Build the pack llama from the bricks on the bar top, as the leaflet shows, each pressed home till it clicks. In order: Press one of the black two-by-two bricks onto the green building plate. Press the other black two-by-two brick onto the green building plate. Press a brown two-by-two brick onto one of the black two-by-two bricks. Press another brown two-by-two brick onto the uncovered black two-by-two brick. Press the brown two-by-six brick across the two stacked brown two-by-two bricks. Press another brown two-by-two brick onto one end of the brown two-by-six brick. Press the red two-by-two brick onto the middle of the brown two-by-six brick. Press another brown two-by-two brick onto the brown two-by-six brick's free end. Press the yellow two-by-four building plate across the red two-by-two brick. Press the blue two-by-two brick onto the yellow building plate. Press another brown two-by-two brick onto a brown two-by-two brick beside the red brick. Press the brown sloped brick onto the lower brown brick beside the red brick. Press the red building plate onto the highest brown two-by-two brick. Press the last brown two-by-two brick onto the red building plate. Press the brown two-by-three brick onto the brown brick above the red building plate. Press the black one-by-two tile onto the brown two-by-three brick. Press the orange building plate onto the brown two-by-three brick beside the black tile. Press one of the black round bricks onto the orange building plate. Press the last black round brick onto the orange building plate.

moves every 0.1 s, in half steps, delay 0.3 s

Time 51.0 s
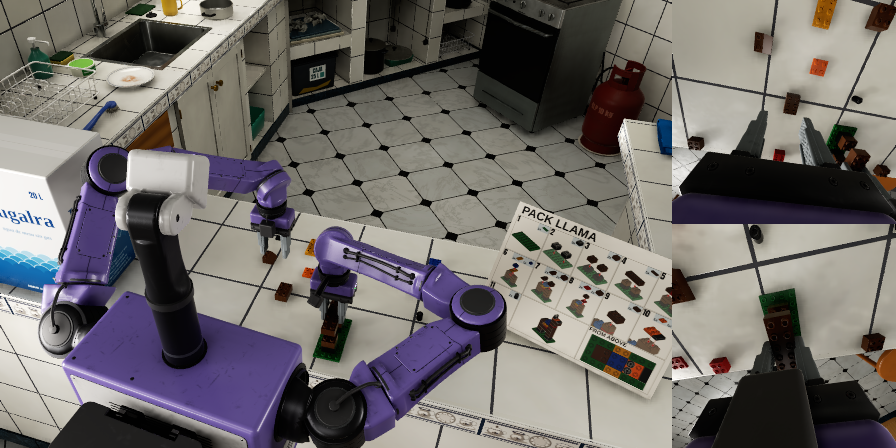C541 R504752464500600500596500473030e565685408 L468739504500600500596500474045e397656469

R500526500e504522502
R500528500
R500534500
R500536500
R500532500
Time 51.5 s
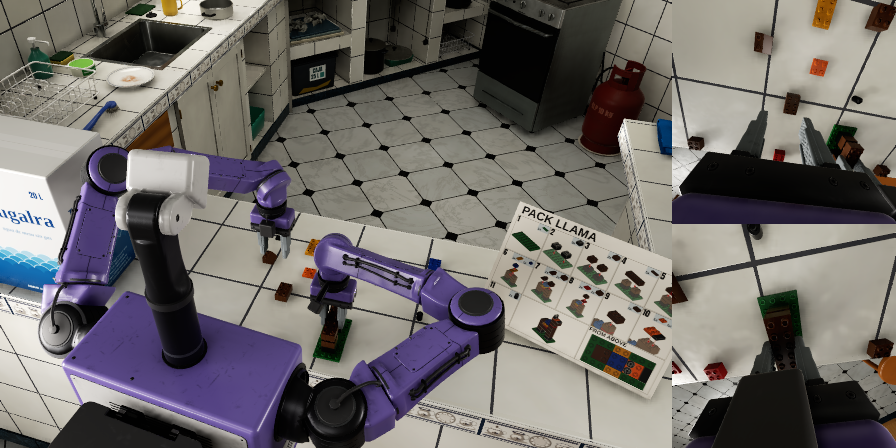C541 R504757464500600499597500474030e565688409 L468739504500600500596500474045e397656469

R500514500
R500502500
R500498500
hold
hold
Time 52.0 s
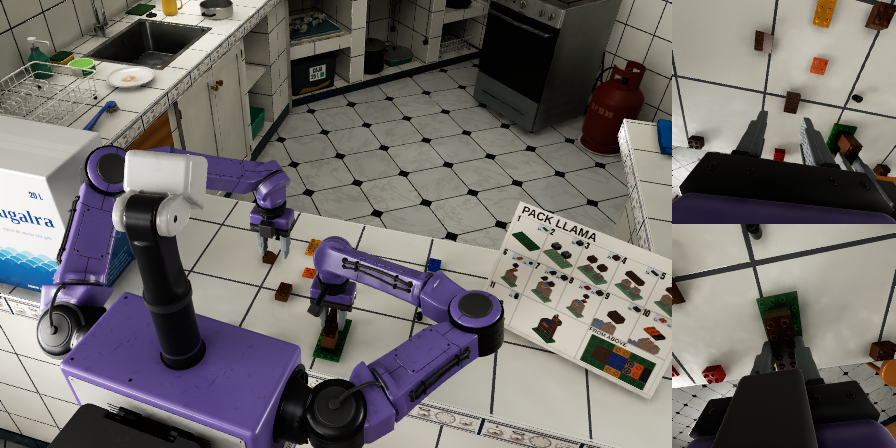C541 R504758464500600501597500474030e565689409 L467739503500600500596500474045e397656469

hold
hold
R500500498500500500515
hold
hold
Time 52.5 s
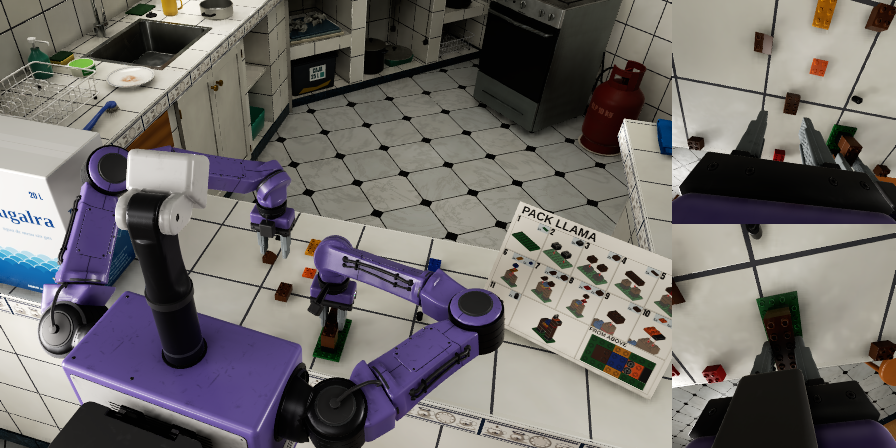C541 R504758464500600500597500474030e565689409 L468739504500600500596500474045e397656469

hold
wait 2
R500480500
R504462504500500500513
R520452516e505488489
R542456533
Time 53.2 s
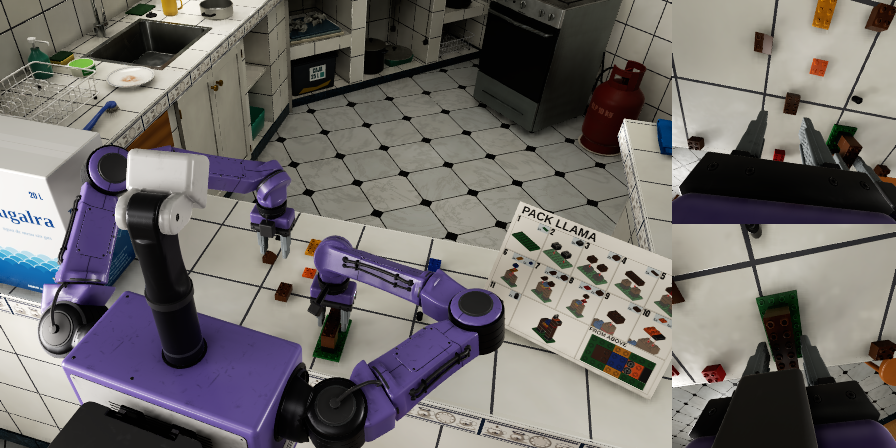C541 R504758464500600500597500474045e565689409 L468739504500600500596500474045e397656469

R571476554
R595496571
R611512584e504522500
R617522587e501528506
R617524589502502500500e496532515
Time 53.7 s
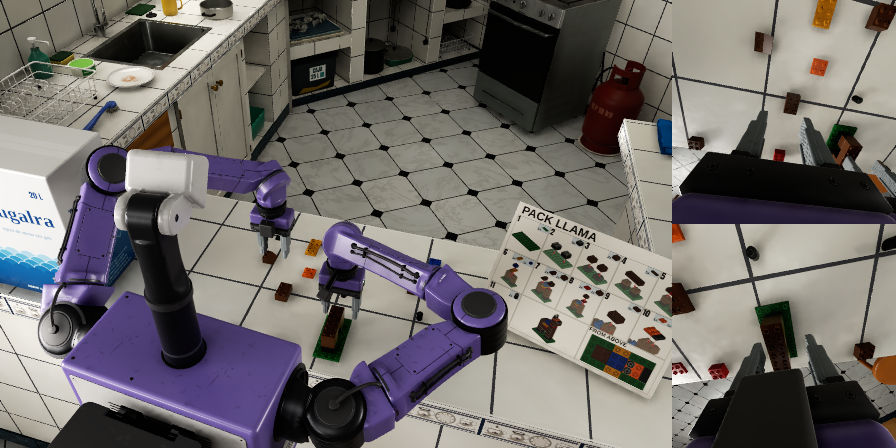C541 R510751469500600500597500474058e565687407 L468739504500600500596500474045e397656469

R617526589e490530521
R617526589e483526530
R619526589e476526539
R617526587e469532548
R613524585
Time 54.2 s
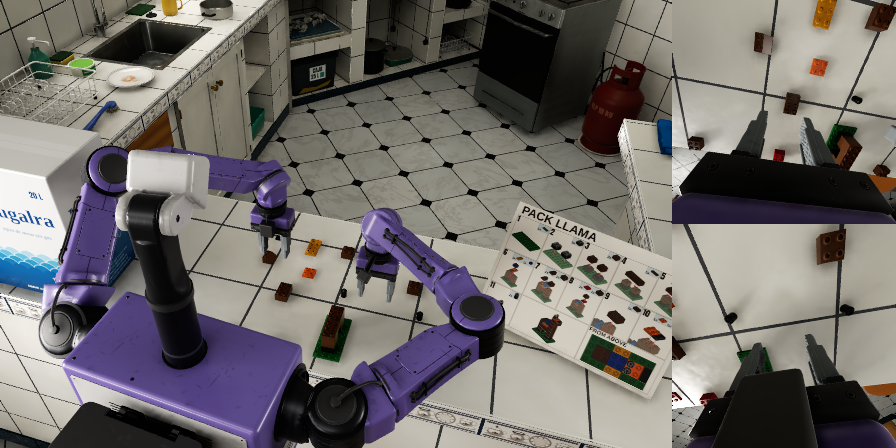C541 R531755485499600500596500474058e565691409 L468739504500600500596500474045e397656469

R595520571
R573516554
R546510533
hold
R509502507
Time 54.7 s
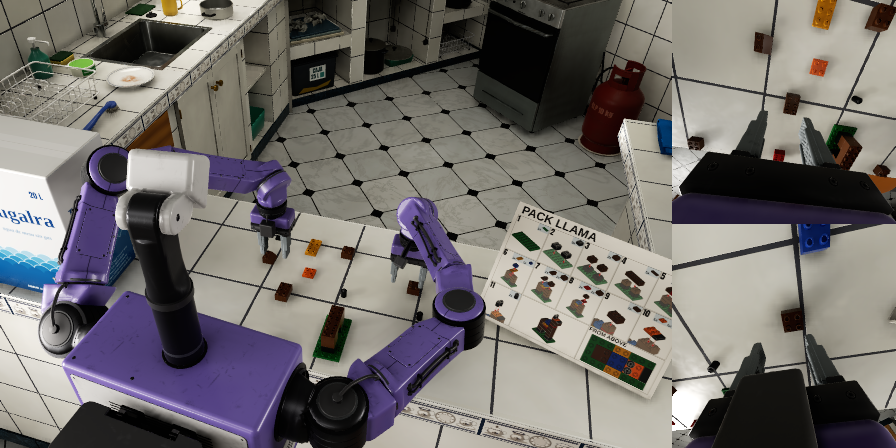C541 R552759501499600500596501473058e560697417 L468739504500600500596500474045e397656469

hold
hold
hold
R498518500500502500488
R498536500
R500554500
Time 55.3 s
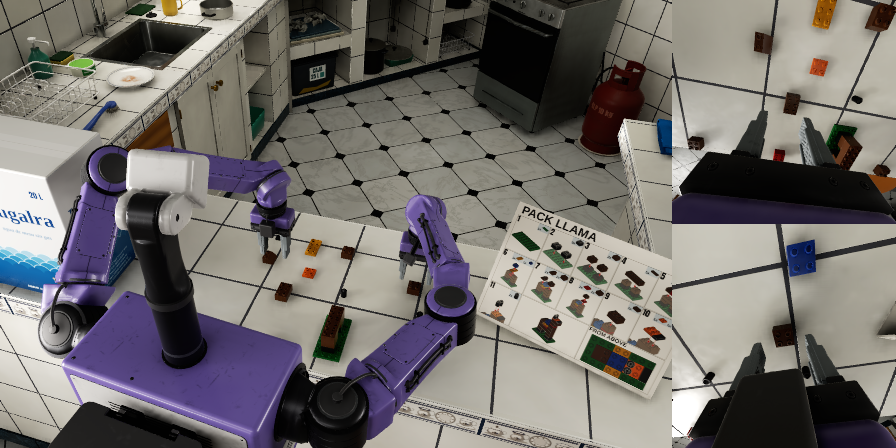C541 R557760504500600500596500473058e556698420 L468739504500600500596500474045e397656469

R500556500
R500542500
hold
hold
R500502500500500500460
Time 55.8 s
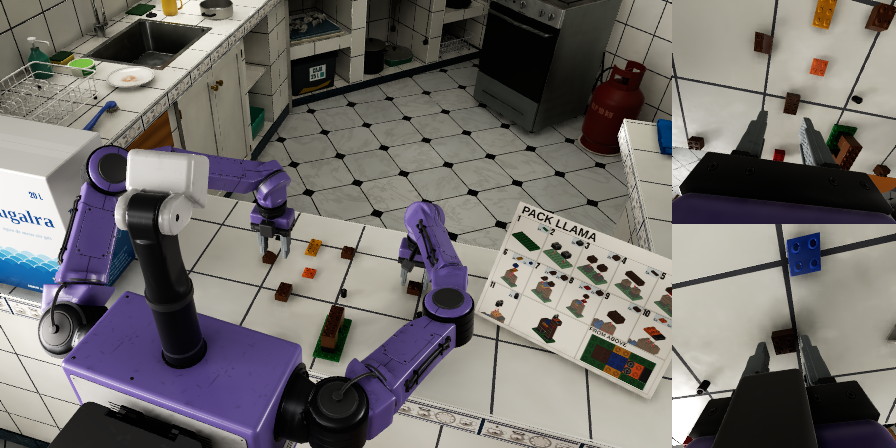C541 R556767504500600500596500473046e556700421 L468739504500600500596500474045e397656469

R500500500500500500460
R500500500500500500465
hold
hold
hold
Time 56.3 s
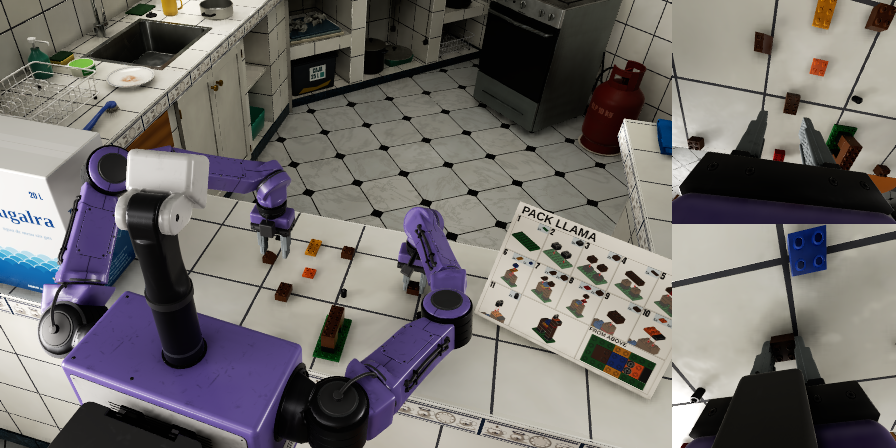C541 R556770504500600500596500473030e556702421 L468739504500600500596500474045e397656469

R500480500e502500500
R498460498
R489438491
R472426481
R443430462
R417440445e534462460
R396454434498498500500e531464458
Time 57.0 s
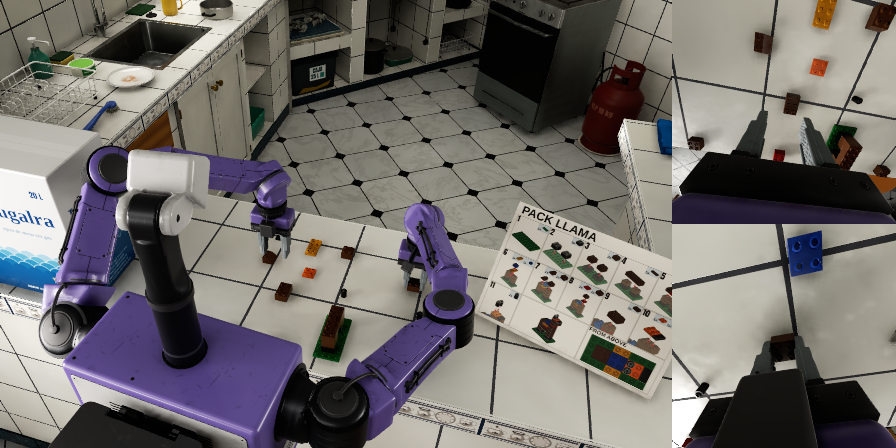C541 R556765504500600500596500473030e556700420 L468739504500600500596500474045e397656469

R385462427e528470460
R380468424e520468467
R380468422e515472474
R380470422
R378470422
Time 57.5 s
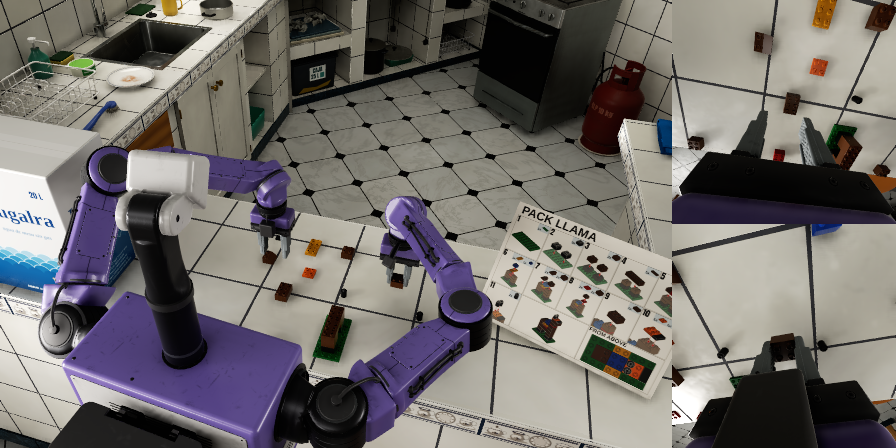C541 R542754495500600501596500473030e562693413 L468739504500600500596500474045e397656469

R380472424498498502500
R385476427e494474501
R404486439
R426496452
R454502471
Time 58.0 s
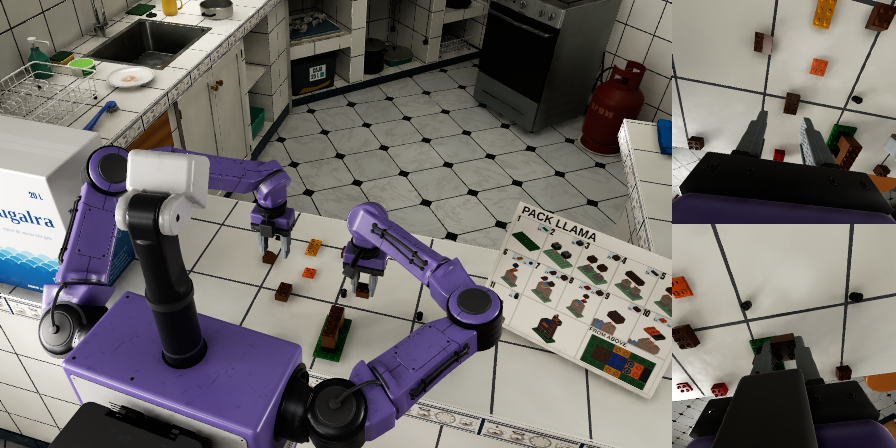C541 R520748481500600501596500474030e564687410 L468739504500600500596500474045e397656469

hold
R491502493500500500500
hold
hold
R500500500
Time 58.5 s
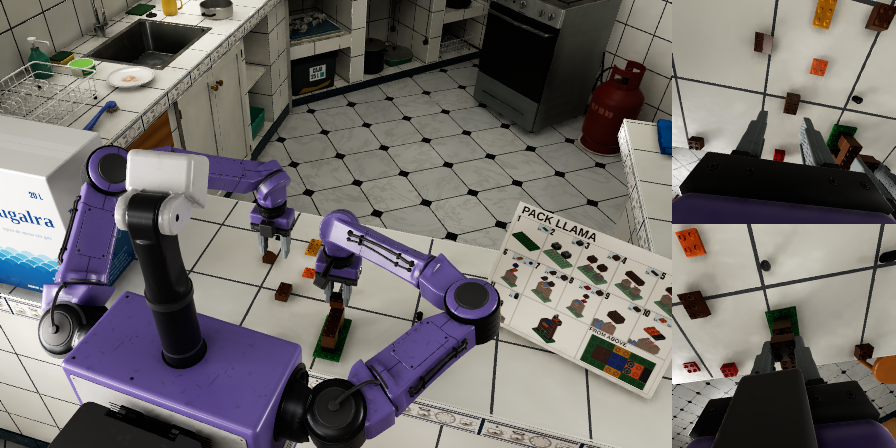C541 R506747472500600500597500474030e563684411 L468739504500600500596500474045e397656469

R500502500
R500510500
R500520500
R500526500
R500530500
R500526500
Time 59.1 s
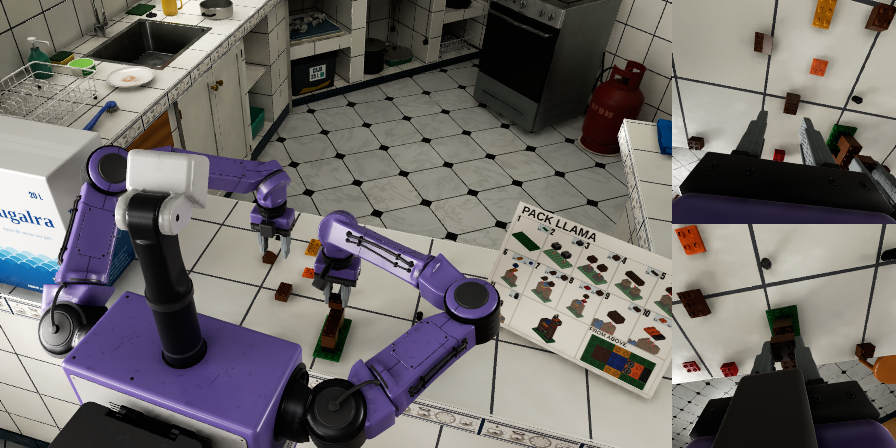C541 R506747472500600500597500474030e563684411 L468739504500600500596500474045e397656469

R500524500
R500524500
R500524500e502518502
R500522500
hold
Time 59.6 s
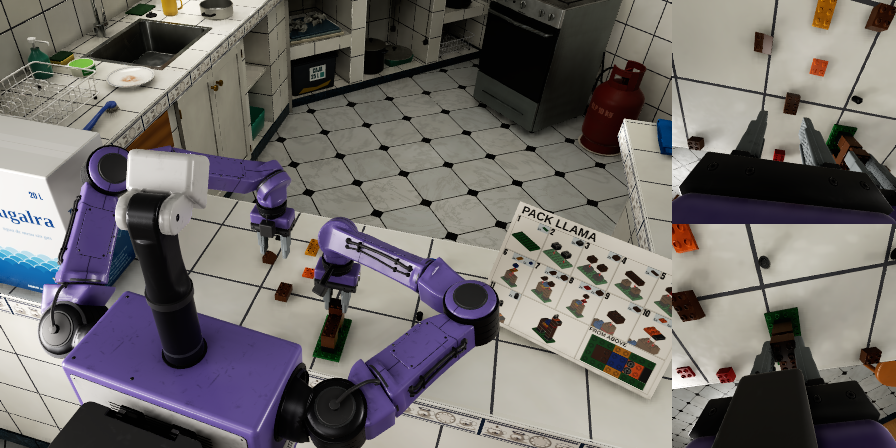C541 R506752472500600500597500474030e563686411 L468739504500600500596500474045e397656469

R500508500
R500500500
hold
hold
hold
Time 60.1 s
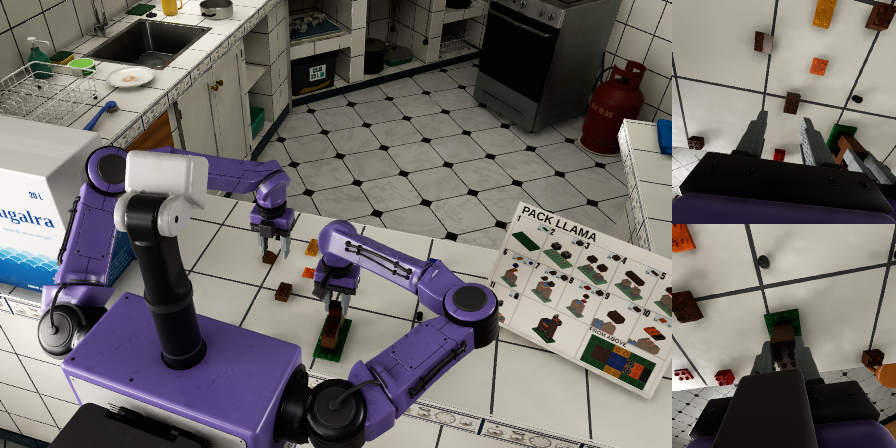C541 R506754472500600500597500474030e563688411 L468739504500600500596500474045e397656469

hold
R500498500500500500515
hold
hold
hold
R500500498
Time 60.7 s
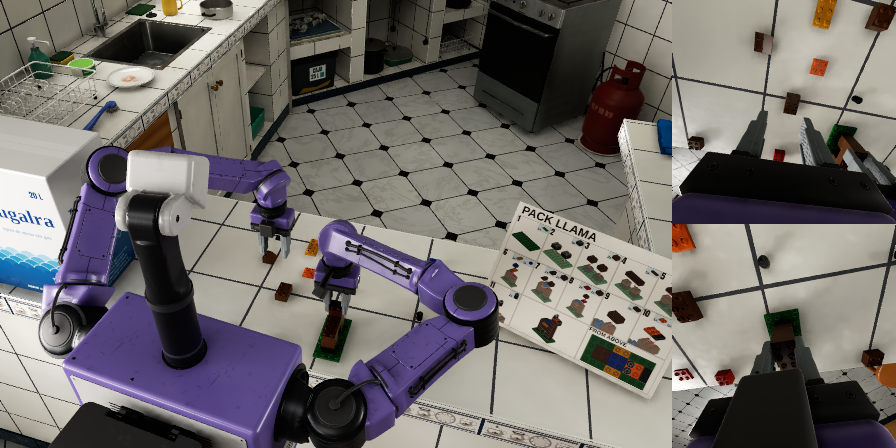C541 R506754472500600500597500474041e563687411 L468739504500600500596500474045e397656469

hold
hold
R500500500
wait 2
R498482500
R496462498500500500513
R483448496
R469446490e489472505
R460458487
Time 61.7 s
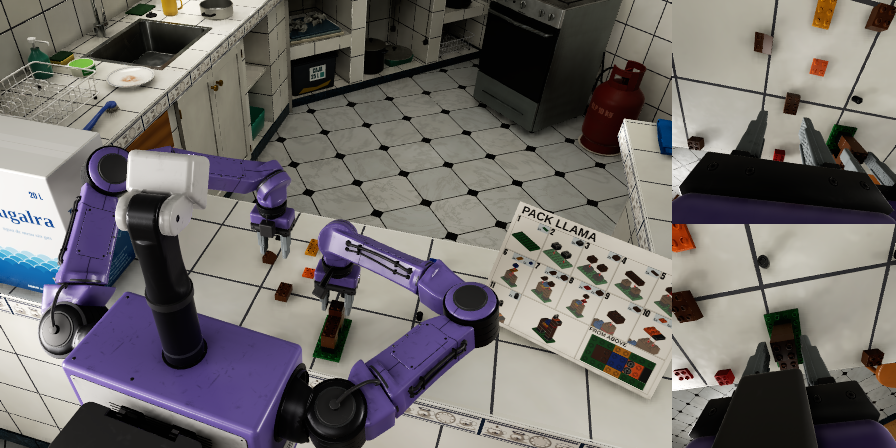C541 R506753472500600500597500474045e563687411 L468739504500600500596500474045e397656469

R456476485
R446496484
R431510480
R408526473500502500500e461500545
R391538467
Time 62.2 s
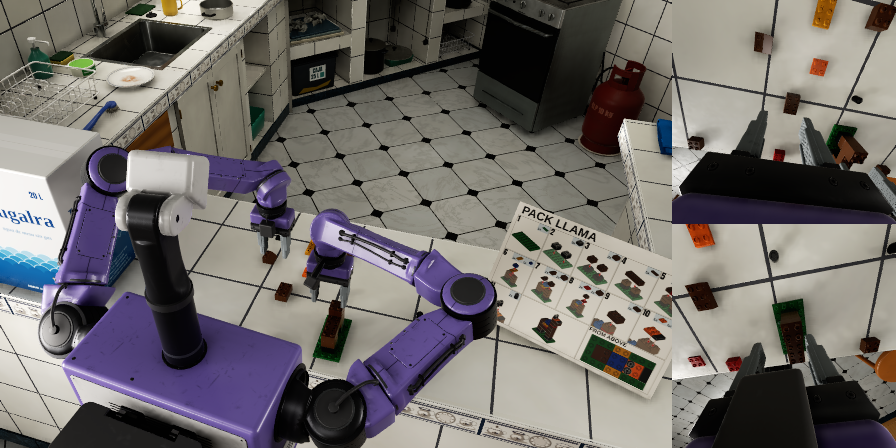C541 R501745470500600500597500474058e561682412 L468739504500600500596500474045e397656469

R379548464
R375554462e431510565
R377556462e423516565
R383556463500502502500e424518559
R400548470e429520551
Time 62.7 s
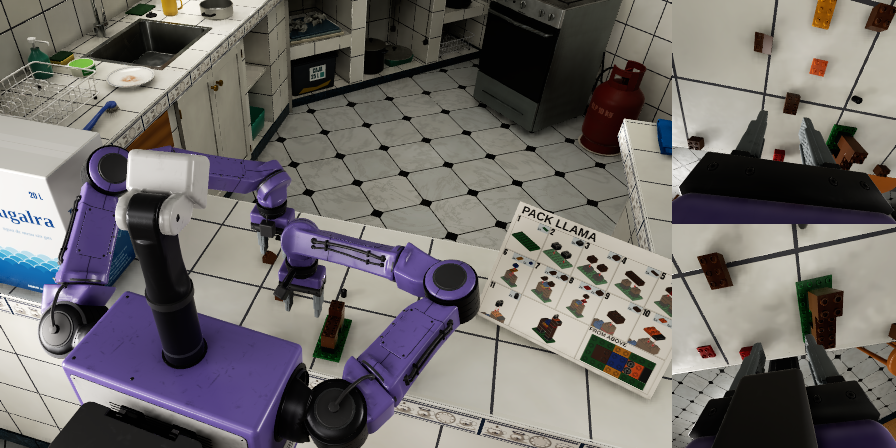C541 R487748466500600500596500474058e553681420 L468739504500600500596500474045e397656469

R423536477
R452522486
hold
R492504497
hold
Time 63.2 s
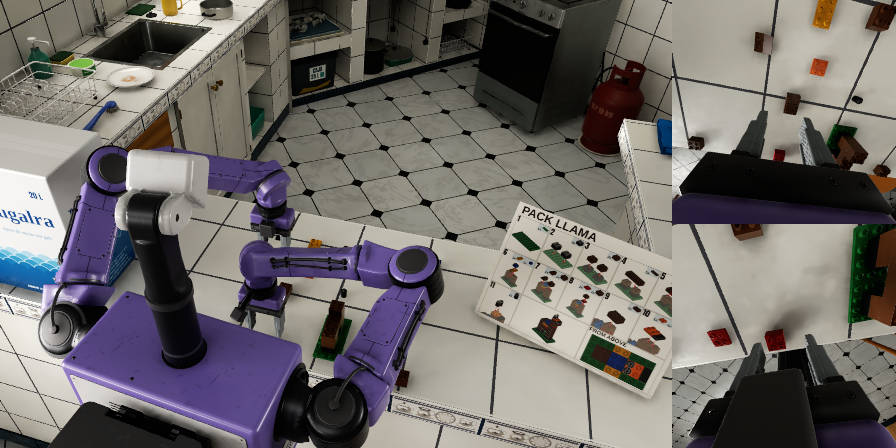C541 R463759459500600500596500473058e540684431 L468739504500600500596500474045e397656469

hold
hold
R498518498500500500488
R498538498
R498554496
R498556498e497534508
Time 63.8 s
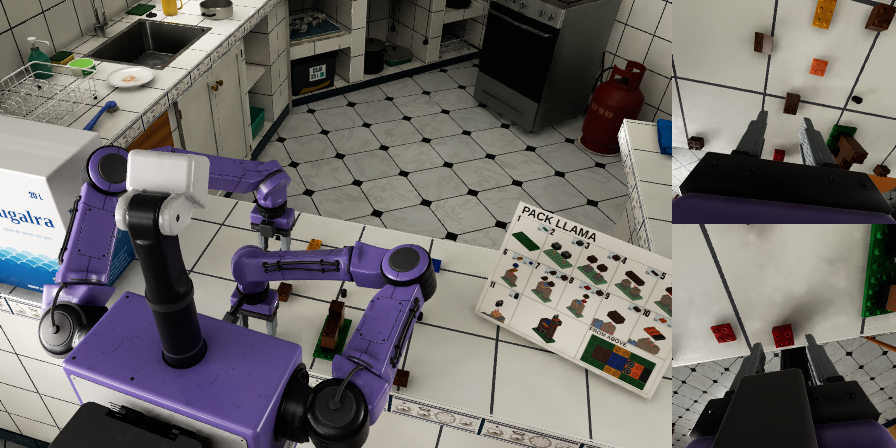C541 R460760458500600500596500473058e537685432 L468739504500600500596500474045e397656469

R500540498
R500524500
hold
R500502500500498500460
R500500500500498500460
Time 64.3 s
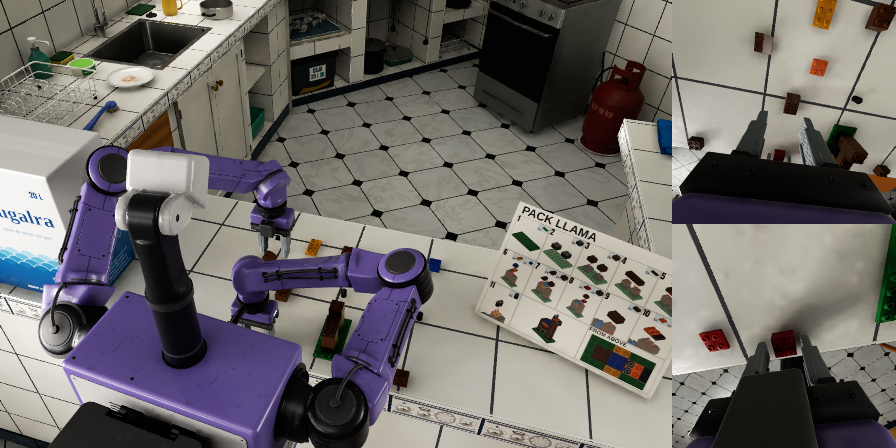C541 R460768458500600500596500473046e536689434 L468739504500600500596500474045e397656469

R500500500500500500460
R500500500500500500490
R500500500500500500490
R500500500500500500490
hold
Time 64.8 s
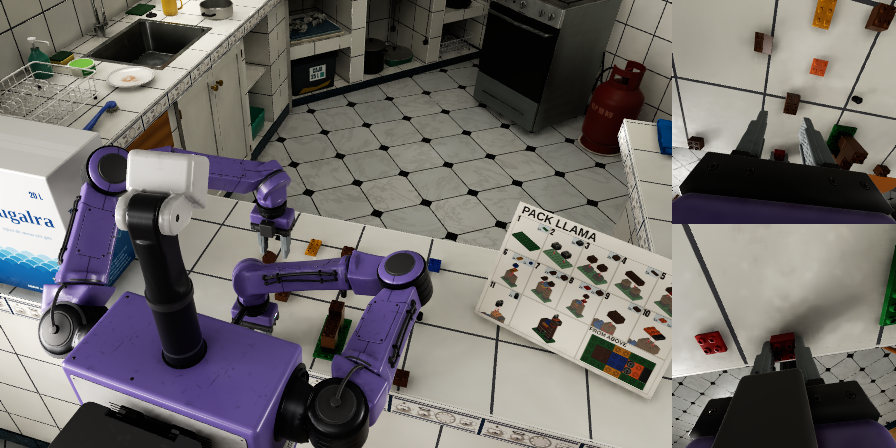C541 R460770458500600500596500473030e536690434 L468739504500600500596500474045e397656469

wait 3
R500480500
R502458500
R516428502e516462484
R532412502e533454472
R549414504e544458465
R557426505e544464463
R555446506e542476465
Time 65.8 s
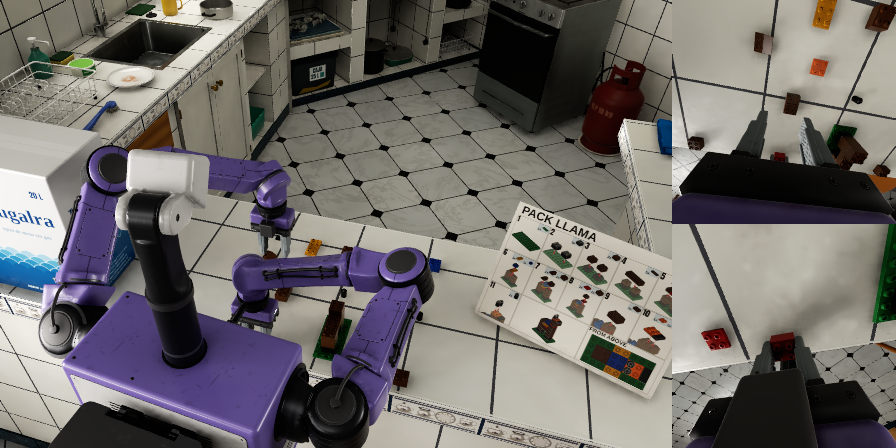C541 R460765458500600500596500473030e537687433 L468739504500600500596500474045e397656469

R553460506
R565462508
R584456510500498498500e558488449
R604458512e567494438
R612464511e569502433
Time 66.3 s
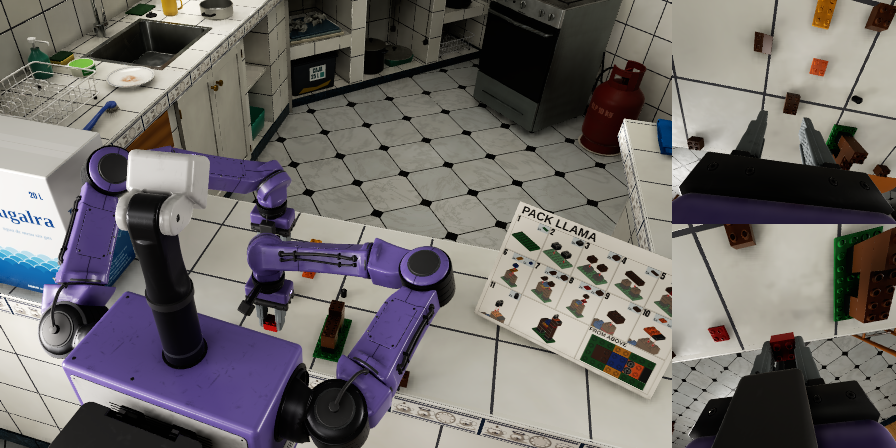C541 R470752459500600500596501473030e545680426 L468739504500600500596500474045e397656469

R598476511
R578486509
R567496508
R570502510500498500500
R569510508
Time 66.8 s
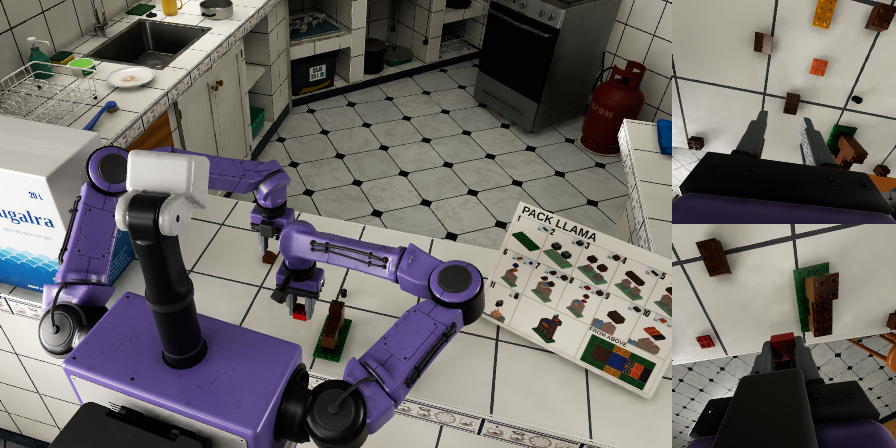C541 R488745461500600500596500474030e557680415 L468739504500600500596500474045e397656469

R563516507e528522468
R545516503e520520480
hold
hold
hold
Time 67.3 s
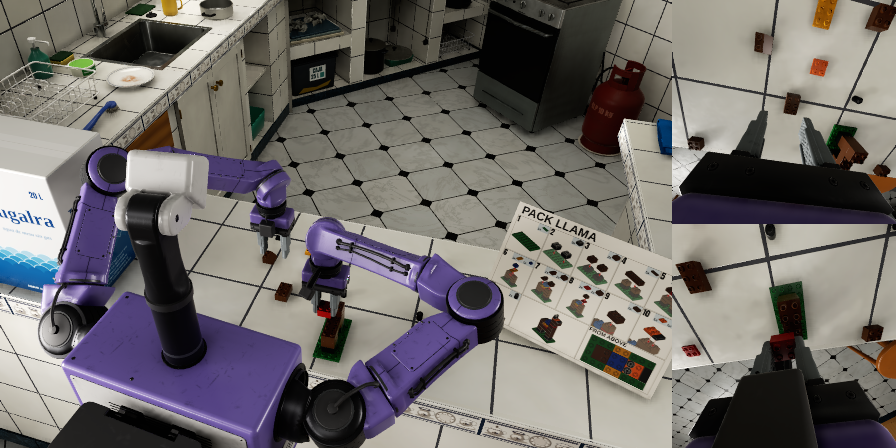C541 R500745463500600500597500475030e564682408 L468739504500600500596500474045e397656469

hold
hold
R500508500
R500516502
R498524502
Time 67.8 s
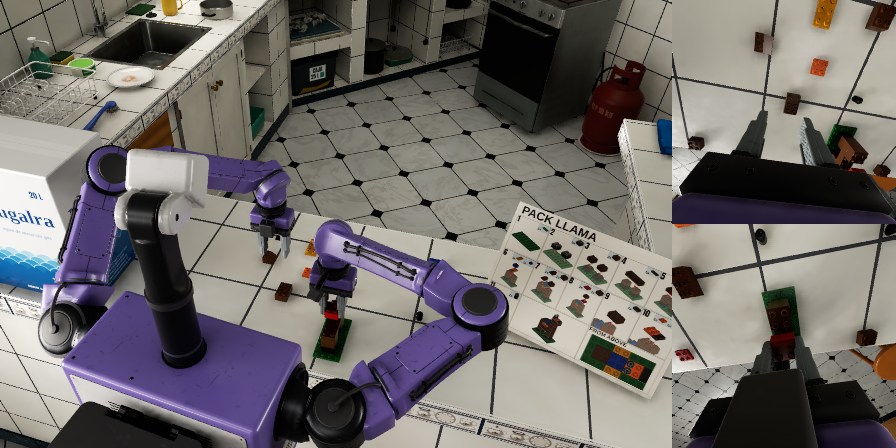C541 R503746463500600500597500475030e565683407 L468739504500600500596500474045e397656469

R498526502
R500526502
R500524502
R500522502
R500520502
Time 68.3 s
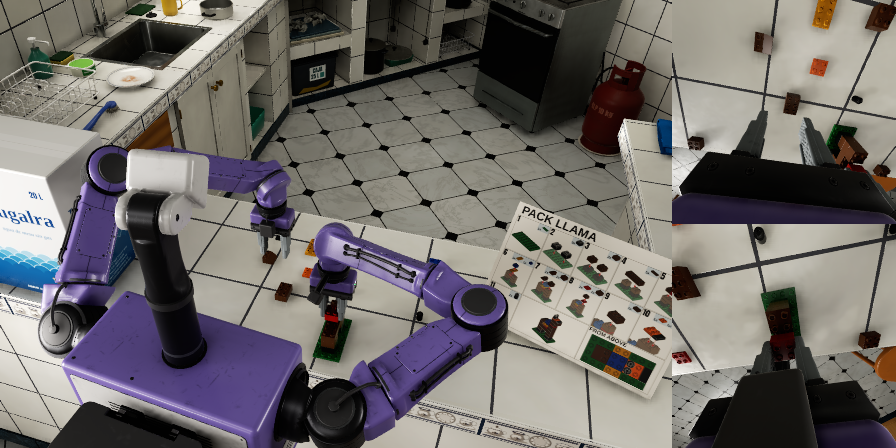C541 R503749464500600500597500475030e565684407 L468739504500600500596500474045e397656469

R500520500
R500520500e502516502
R500522500
hold
R500508500
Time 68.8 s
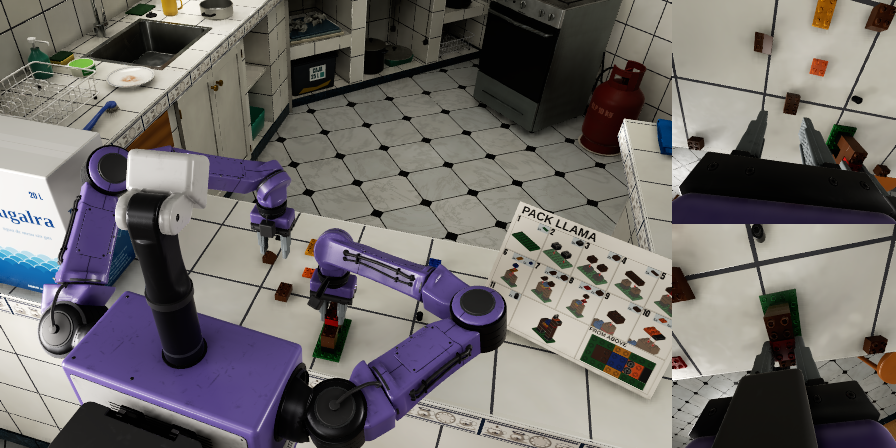C541 R503753464500600500597500475030e565686408 L468739504500600500596500474045e397656469

R500500498
R500498498
hold
hold
hold
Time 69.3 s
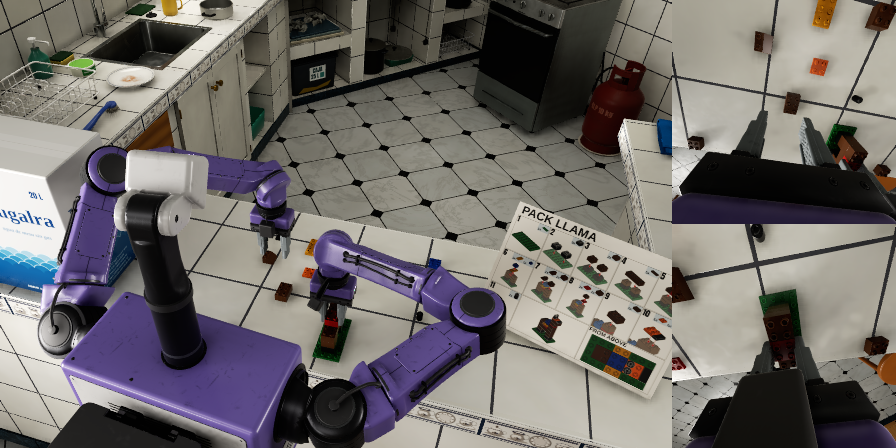C541 R503754464500600501597500475030e565687408 L468739504500600500596500474045e397656469

R500498500
hold
hold
R500498502
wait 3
R500500500500502500515
hold
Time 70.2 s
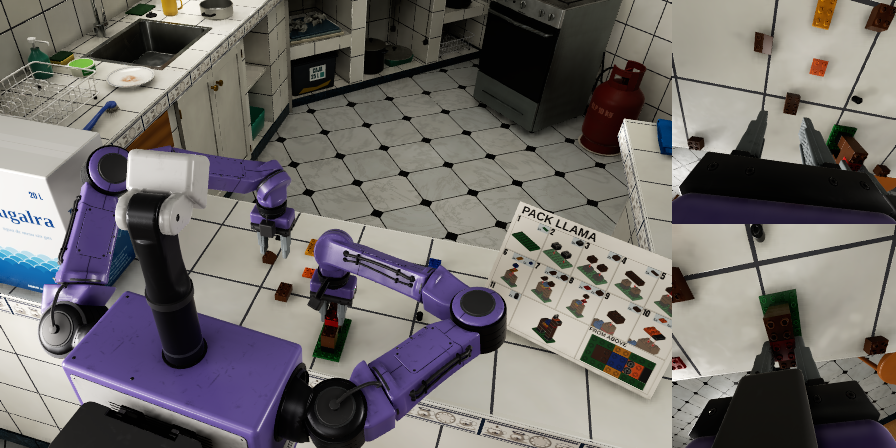C541 R503753464500600500597500475030e565687408 L468739504500600500596500474045e397656469

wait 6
R500500498
hold
hold
hold
R500482500
R502464498500498500513
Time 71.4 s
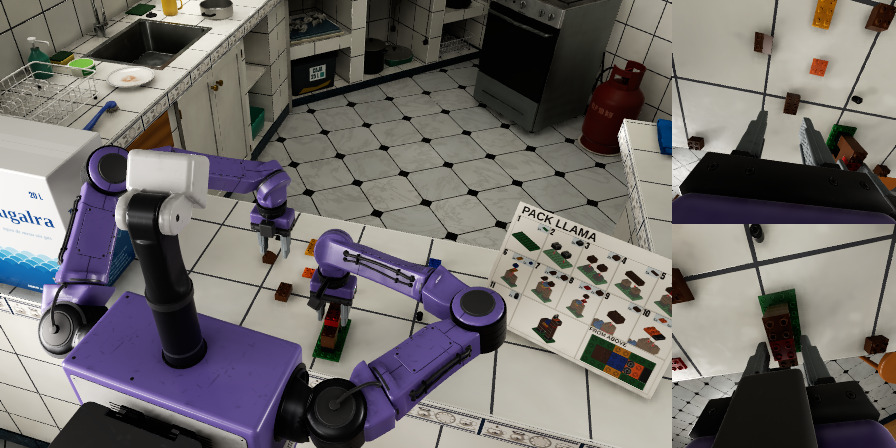C541 R503753464500600500597500474045e565687408 L468739504500600500596500474045e397656469

R513448488
R526446479500500500500e514480466
R533458474e519488459
R537476471e523500457
R548496466e528512448
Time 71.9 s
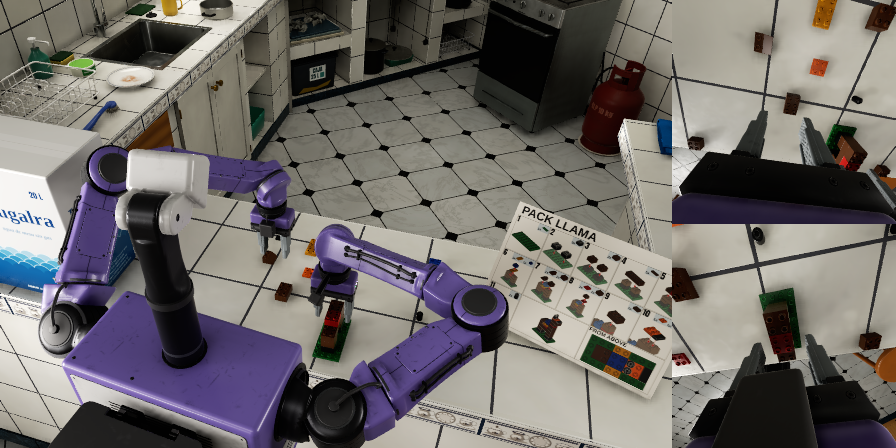C541 R504749463500600500597500474058e565684407 L468739504500600500596500474045e397656469

R561510457e534520432
R580526442e542532408
R593538431e543540388
R602548424e540548374
R603554419498502500500e529550372
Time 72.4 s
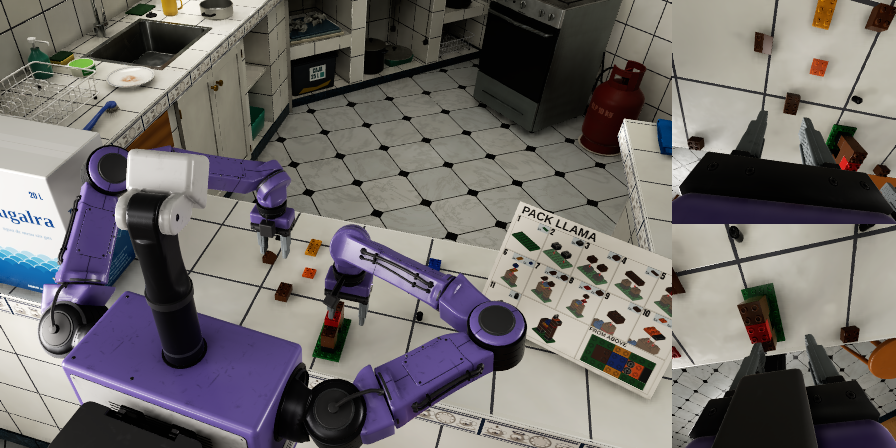C541 R513746457500600500597501474058e570684397 L468739504500600500596500474045e397656469

R603558421e519552371
R598556424
R583548436
R565536450
R541522469
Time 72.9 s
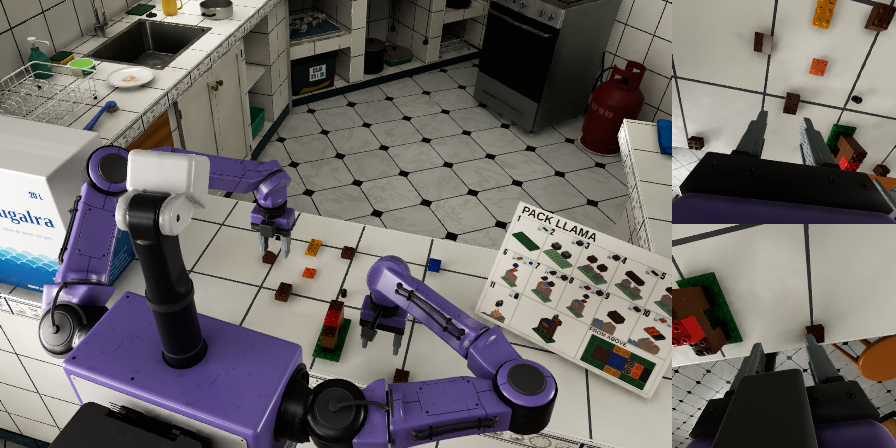C541 R530753444499600500596501473058e577693375 L468739504500600500596500474045e397656469

hold
hold
hold
hold
hold
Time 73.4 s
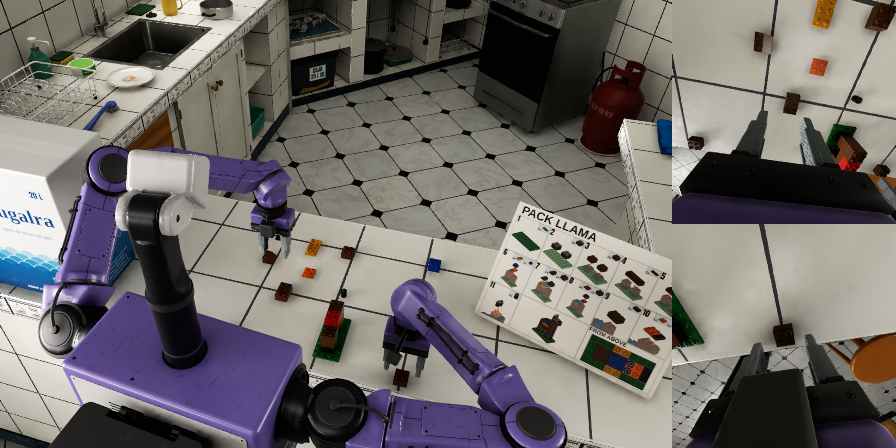C541 R542760435499600500596501473058e577698359 L468739504500600500596500474045e397656469

R500518498500500500488
R498536498
R498552498
R498554500
R500542500
hold
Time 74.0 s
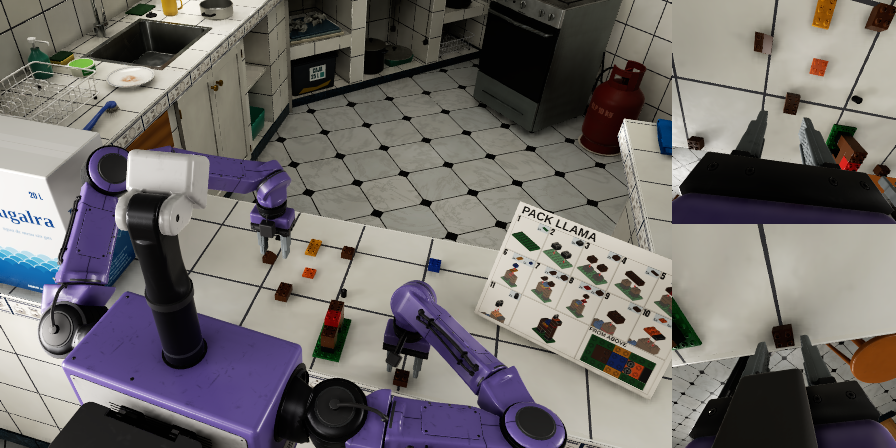C541 R542762435499600500596500473046e577698359 L468739504500600500596500474045e397656469

hold
R500502500502500498460
R500500500502500498460
R498500500500500500469
hold
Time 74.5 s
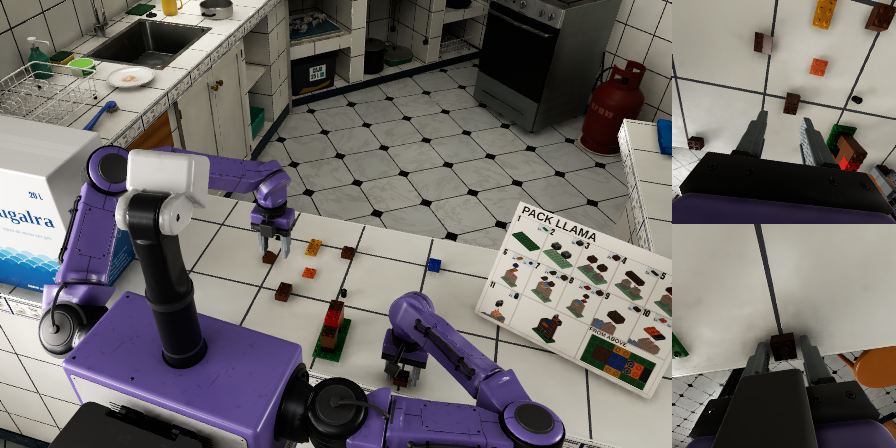C541 R542770435499600500596500473046e577699360 L468739504500600500596500474045e397656469

hold
R500500500
hold
hold
R500482500
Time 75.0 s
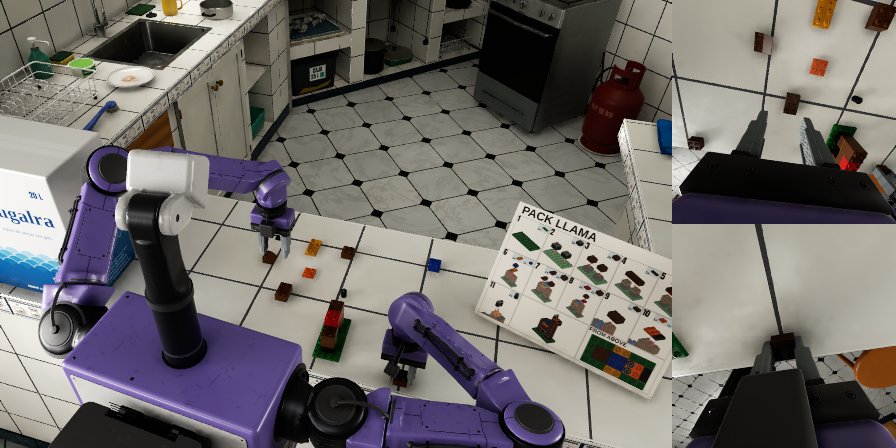C541 R542770435500600500596500473030e577699360 L468739504500600500596500474045e397656469

R498460500
R487434508
R469420514
R443418529
R416424542
R397432552e495456613
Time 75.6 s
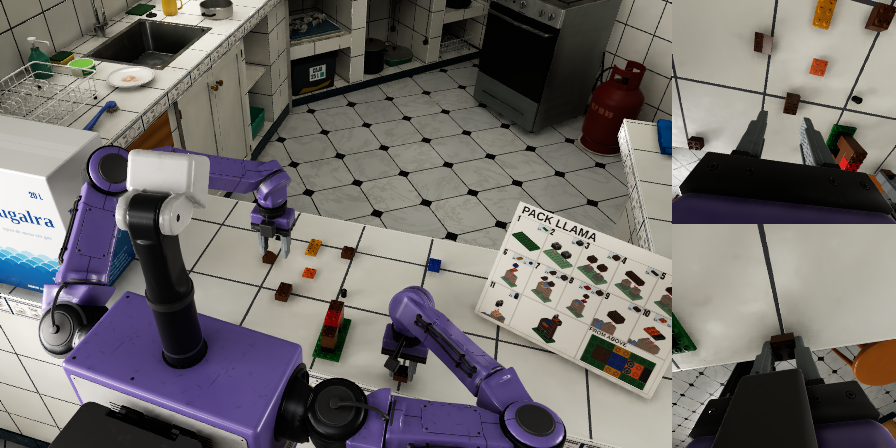C541 R541764435500600500596500473030e577699360 L468739504500600500596500474045e397656469

R388440558500498500500
R382446560
R384452558
R393462553e461454613
R411474545e463468593
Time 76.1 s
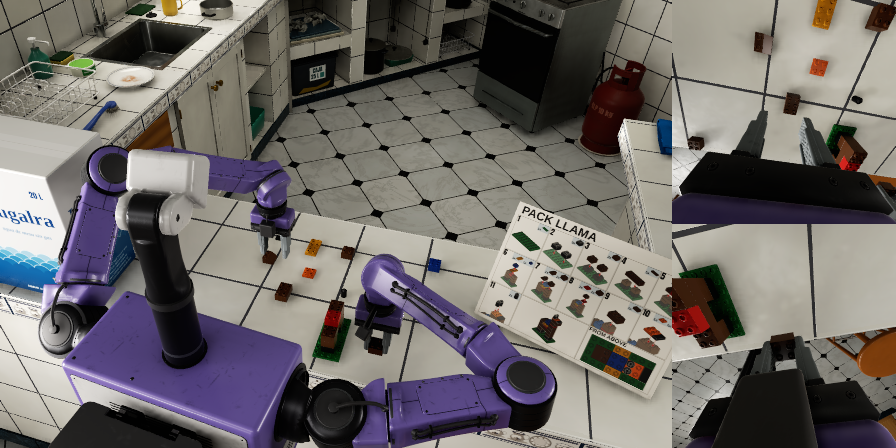C541 R525750444500600499596500473030e577692375 L468739504500600500596500474045e397656469

R430486534e468482572
R447496526
R456506521502498500500
R462516519
R472516515500498500500
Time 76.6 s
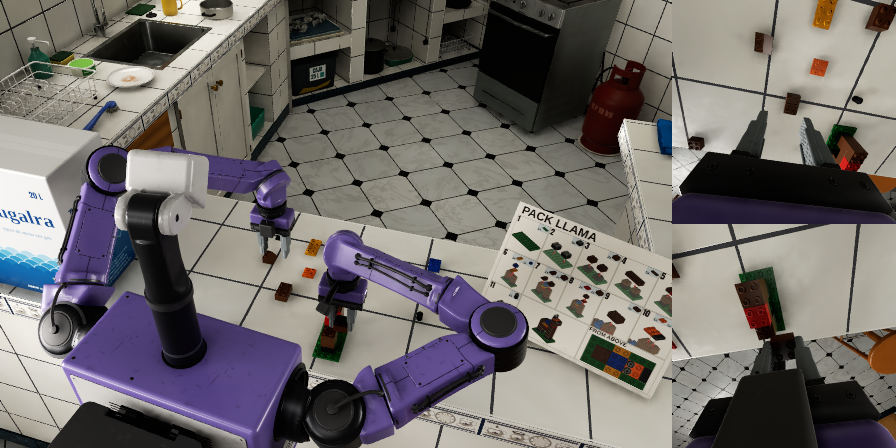C541 R507744453500600500597500474030e570683396 L468739504500600500596500474045e397656469

hold
hold
hold
hold
R500506500
